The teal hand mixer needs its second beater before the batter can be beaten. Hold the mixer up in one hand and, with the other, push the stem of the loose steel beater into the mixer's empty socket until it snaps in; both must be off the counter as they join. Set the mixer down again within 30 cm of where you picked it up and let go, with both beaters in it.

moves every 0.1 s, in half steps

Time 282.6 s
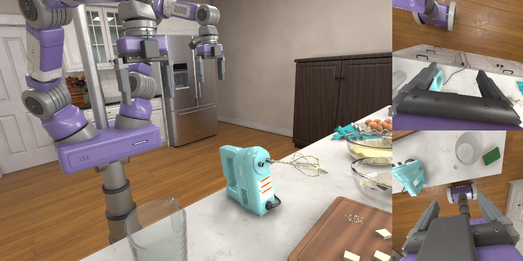C517 R470521373500600500420500441094e403460407 L511521472500600500580500559094e451445513

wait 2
R503500501 L502502499500498500500
R506504504 L508508497501492502500
R509506508497500499500 L516514497501486504500
R517510513495500498500 L528524495502476506500
R524514521494500496500 L537534491503464508500
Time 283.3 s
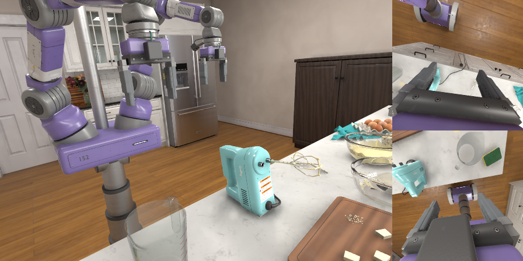C517 R472523374501600498420500441094e404460408 L514524471497600501574501568094e455446511

R534520526494498494500 L549544488503452509500
R540524531492500494500 L558552484502440512500
R544528536491500492500 L566560482500432513500
R547528537489498491500 L569564480499428515500
R547528537489498491500 L571562480496426514500
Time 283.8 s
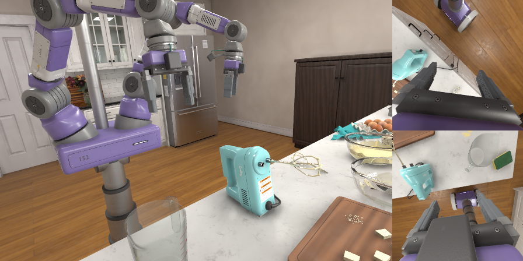C517 R482529383507599490420500440094e408460414 L530538467485599497525506597094e476453500

R545528539490500491500 L571562478494424515500
R545528538490500491500 L572562475492424513500
R547526537489500491500 L574564477489424512468
R547528537489498493500 L574562477488424508500
R547528537489498493500 L576562476486424507500
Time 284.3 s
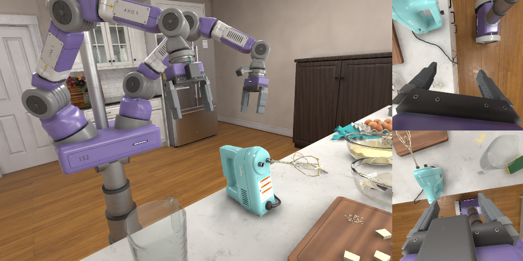C517 R495537393515597480421500439094e415463421 L550555461481596477455512588094e495468492

R547526537489500491500 L578560475485424505500
R547526537489500491500 L580562475484424503500
R547526537490498491500 L581560476484424501500
R545526538490498491500 L581560478483424500500
R545528538489500491500 L583560478484424495500
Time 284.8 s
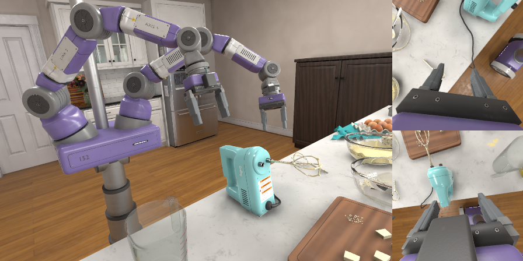C517 R508544403522593471421500439094e423468430 L571572454501590457408518535062e505483490

R546530535489500491500 L582560480485424493500
R543532527490500491500 L580560481485426493500
R540536518490498491500 L576558480486430490500
R536540507491498492500 L566554482490438489500
R530540500492500494500 L554548484492448490500
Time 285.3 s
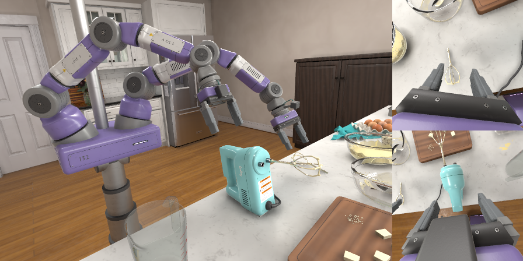C517 R519553409529588463421500438094e431477439 L591588449536583458408524470062e510496486

R521536495494500496500 L542540486495460491500
R516528492 L530530488496472493500
R509520490497500499500 L518516492499482496500
R504510494 L507508496
R501504497499500498500 L503502497499498498500
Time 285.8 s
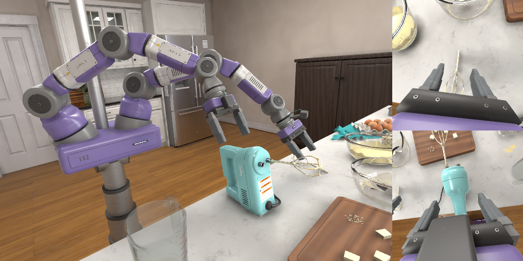C517 R523560408531586459421499438094e435483440 L598596446548581466419527448062e512503480

hold
L500500500
hold
hold
hold
R502504499 L502502499500500500460
